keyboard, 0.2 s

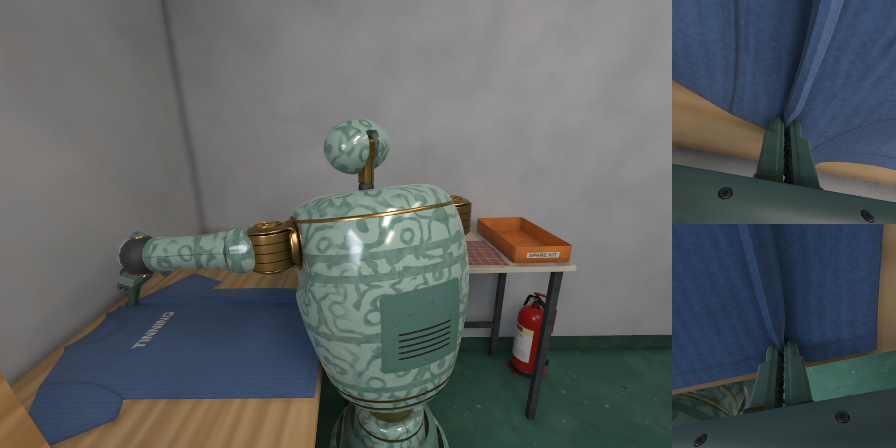R -72 542 900, 0 100 1, 4 -1 100, 4. L -695 540 923, -34 94 1, -3 0 -100, 4. Base. Camera 1357, -1 31 95, 100 4 0

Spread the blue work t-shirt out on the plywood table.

R> r3 x4 L> r1
